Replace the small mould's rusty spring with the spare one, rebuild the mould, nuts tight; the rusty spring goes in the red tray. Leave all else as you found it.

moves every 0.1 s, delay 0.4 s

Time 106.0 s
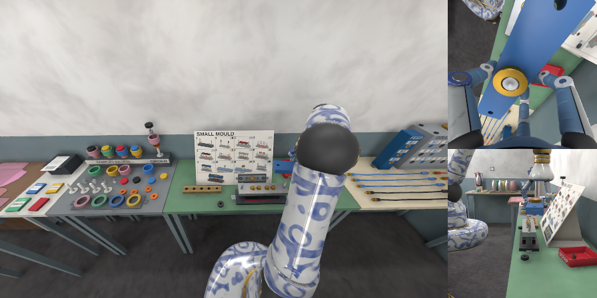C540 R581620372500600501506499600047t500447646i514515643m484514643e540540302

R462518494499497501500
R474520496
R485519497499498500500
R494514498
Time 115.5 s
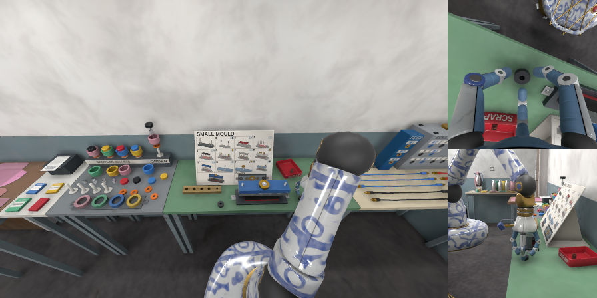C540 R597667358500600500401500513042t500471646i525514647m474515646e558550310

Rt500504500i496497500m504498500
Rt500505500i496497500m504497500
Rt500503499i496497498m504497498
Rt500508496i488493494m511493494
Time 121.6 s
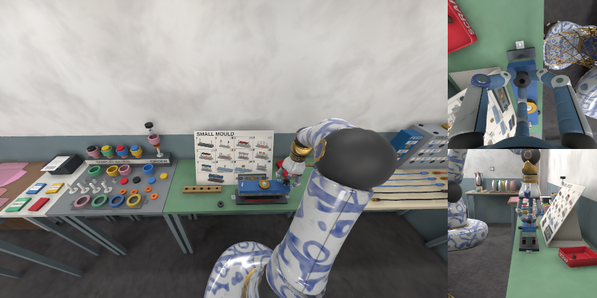C540 R570638362500600500440500420025t500480646i516511646m481511646e545538294

R500503499500504500500
R500501499500523500500
R500500500500544500500i484489490
R500500500500554499500
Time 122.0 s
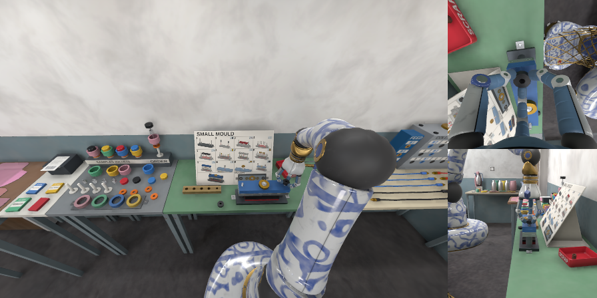C540 R570639362500600500440500420025t500480646i516511646m481511646e545538295

R500500500500555499500
R501500500500556500500
R501500500500556500500
R500500500499556500500
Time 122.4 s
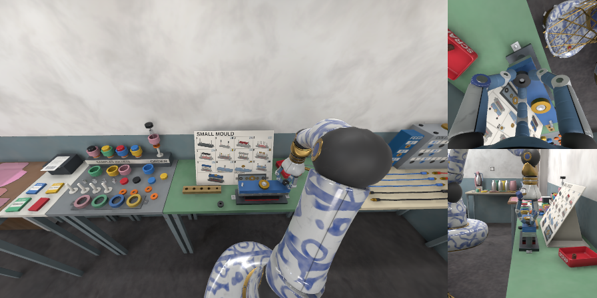C540 R570640362500600500412500453025t500480646i516510646m481511646e545538295

R500500500499556500500
R500500501500556499500
R500500500500552499500
R501500500500533500500
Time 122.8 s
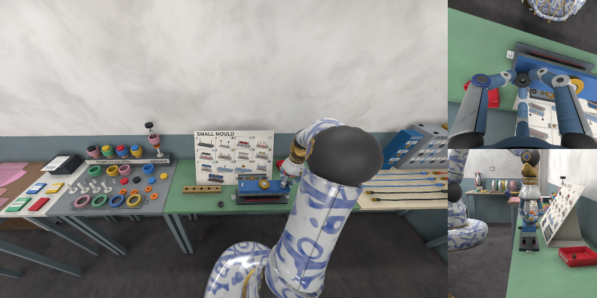C540 R570640362500600500406500534025t500480646i517510646m481512646e542538296

R501500500500512500500
R501499500
R501499500500500500500i481490489
Rt500510495i485492493m512491494
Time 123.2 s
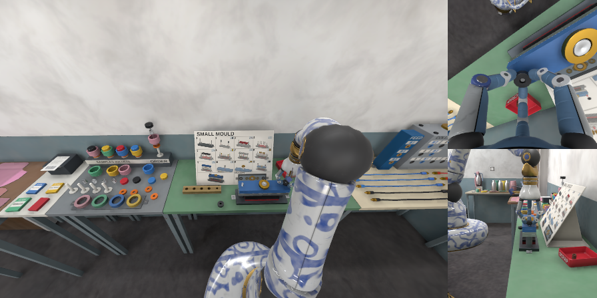C540 R570640362500600500456500590025t500480646i517510646m482512646e540538297

R502500500t500504498i495497498m504497498
R503501500t500499500i501500500m499500500
R506501501t500499500i501500500m499501500
R510501502t500498500i501500500m498501500
R514501506t500498500i499500499m497501500
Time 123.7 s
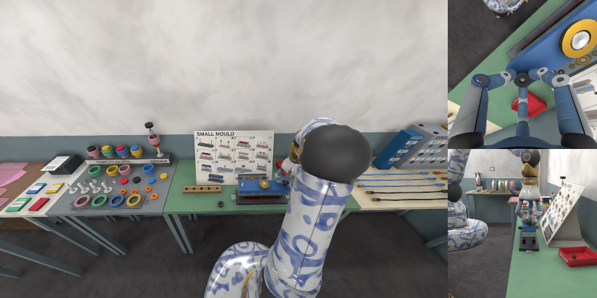C540 R570640362500600500461500592026t500480646i518510646m482512646e540538298

R516501509t500494500i500502498m495503500e503506512
R519502508t500491501i499502498m493503501
R520502504i497499498m493502501
R519501496i497496498
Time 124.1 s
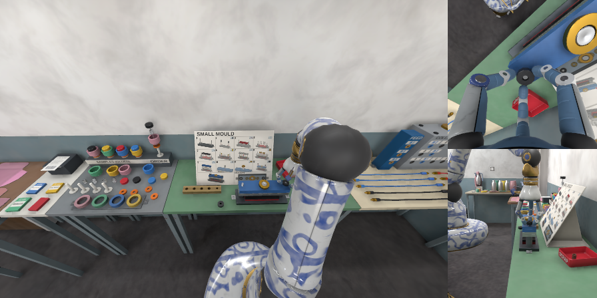C540 R573640363499600500461500592035t500478646i527513648m481513646e541538299

R515501488t500498500i498495498
R508500482i499494499
R500500480i502493500
R490501483i507494502
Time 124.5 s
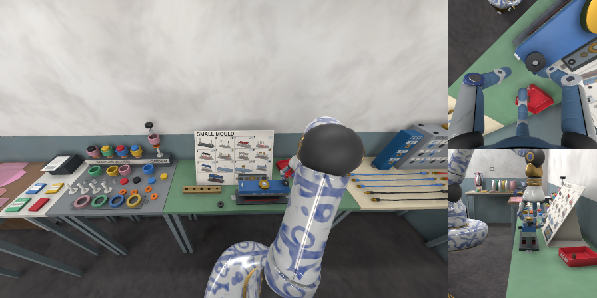C540 R580641366499600500461500592048t500469647i528521647m474516647e542541303

R484502489i509498503
R482502498i511501504
R483502505i510505504
R487501511i508505503
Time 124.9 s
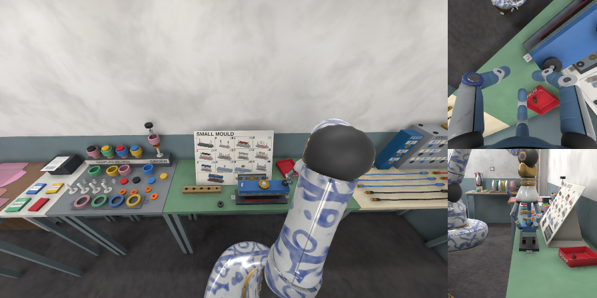C540 R582641359500600500462499592043t500468647i520514643m473516647e543539300

R492500515i505508502
R500501517i501508501
R506501516i496507500
R512501511i493505499
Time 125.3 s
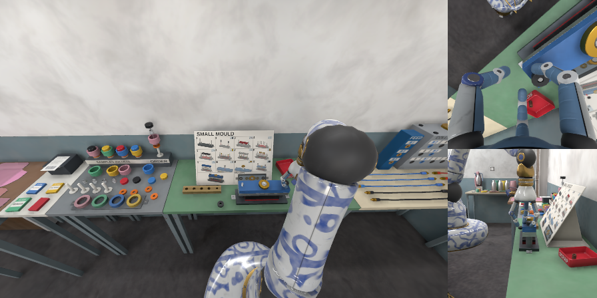C540 R576641359500600500461500592048t500468647i531509646m473516647e541538297

R517501505i491501499
R518500497i491497499
R516500489i491494498
R508500483i493493498
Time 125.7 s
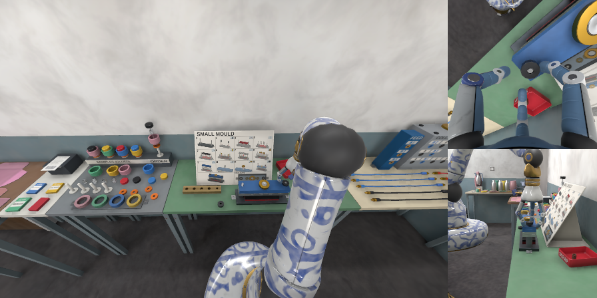C540 R576641365500600500461500592054t500468647i537519648m472516647e541540301

R500500480i496494499
R491500483i501495500
R485501489i505497501
R482501498i509499502
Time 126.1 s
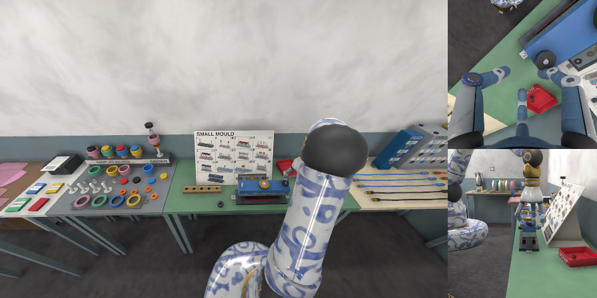C540 R583641363500600500461500592049t500468647i524522646m472516647e544541302

R482501505i512501504
R487501512i512506504
R493501516i510507504
R499501518i506509503
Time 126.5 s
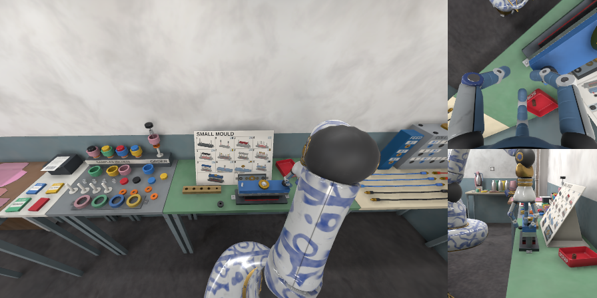C540 R579641357500600500461500592041t500468647i519511643m472516647e542538297

R505502516i500508501
R512501512i495505500
R517500507i491502499
R520500498i487500499
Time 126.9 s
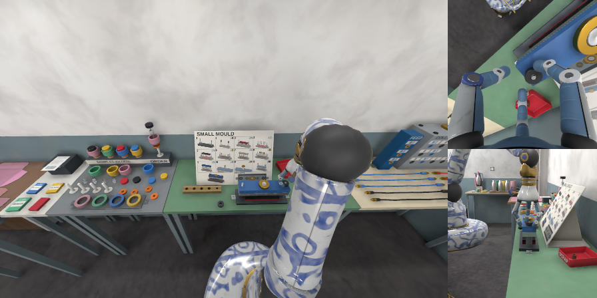C540 R575641362500600500461500592052t500468647i537510647m472516647e541538298

R519501489i484497498
R512500482i484492497
R504500477i484485496
R495500478i485477496
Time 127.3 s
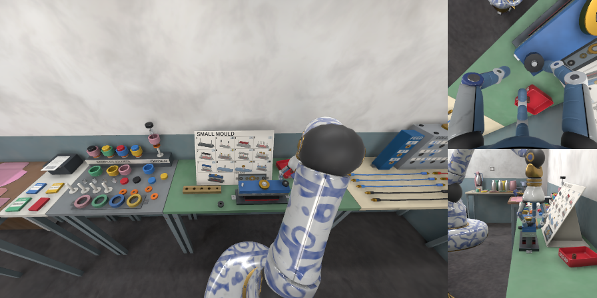C540 R580641366499600500461500592057t500468647i540523649m472516647e543541303

R487500481i487469496
R482500487i490464496
R481500492i495463496
R483499497i502465496
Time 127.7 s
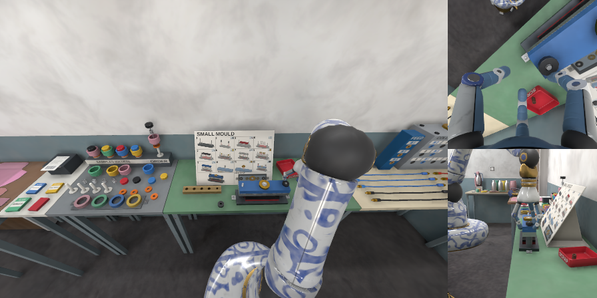C540 R582641359500600501462499592061t500468647i528543646m472516647e544539299

R485499501i509466497
R486498502i516468498
R488498500i521471500
R492500497i525476502
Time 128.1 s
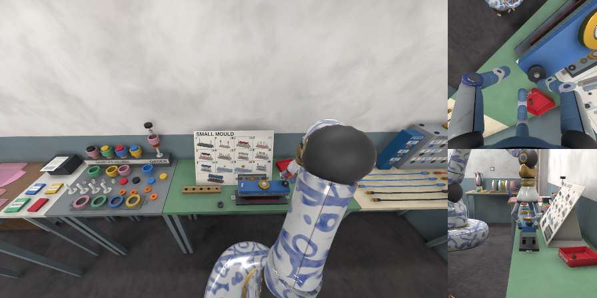C540 R575642360500600501464499593048t500468647i508531643m472516647e540538296

R494500495i529478504
Ri528480503
Ri512499503
Ri500512504
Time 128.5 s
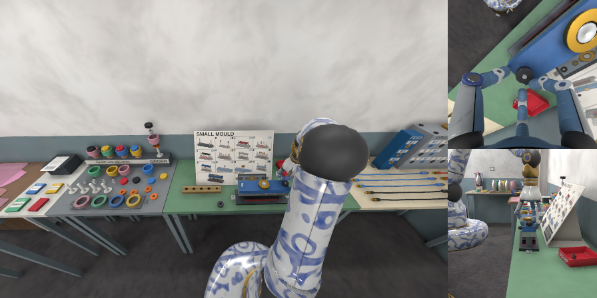C540 R571641363500600501462499593039t500468647i506518639m472516647e539538298

Ri495514503
Ri495510502
R500499501i496508501
Rt500505500i493502500m505497500
